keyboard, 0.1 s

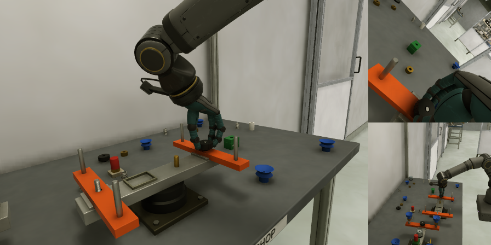R 37 153 437, -1 100 0, 82 1 58, 24, tips 13 21 104, 18 57 105, 3 57 105. Base. Camera 247, -1 23 97, 100 6 0

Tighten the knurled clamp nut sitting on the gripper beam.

> e7 x15
